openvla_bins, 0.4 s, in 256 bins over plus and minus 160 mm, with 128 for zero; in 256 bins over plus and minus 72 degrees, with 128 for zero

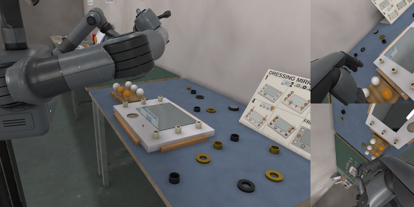R -67 -335 1013, -30 -66 69, 3 71 70, 96, tips 17 -13 122, 29 106 123, 6 107 125, -18 107 121. L -194 -263 1268, -1 93 36, -97 9 -25, 96, tips 17 13 122, 29 -106 123, 6 -107 125, -18 -107 121. Base. Camera 507, 1 -93 -36

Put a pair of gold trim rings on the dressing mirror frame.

137 125 126 130 129 136 255 128 128 128 128 128 128 128 128 128 128 128 128 128 128 128 128 128 128 255 128 128 128 128 128 128 128 128 128 128 128 128 128 128 128
